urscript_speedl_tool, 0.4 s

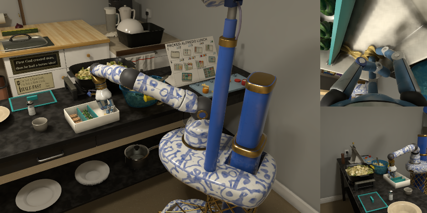R -272 836 1376, 18 98 -11, 77 -7 63, 23, tips 0 29 103, 14 7 147, -15 4 148. Base. Camera 1690, 1 50 87, 100 -2 0

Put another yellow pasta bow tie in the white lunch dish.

speedl(in_tool([0.000, 0.000, 0.000, 0.00, 0.00, 0.00]), a=5)
rq_move(201)
set_thumb([0.000, 0.000, -0.002])
set_index([0.011, 0.005, 0.001])
set_middle([-0.008, 0.010, 0.001])
set_base([0.000, 0.000, 0.000])
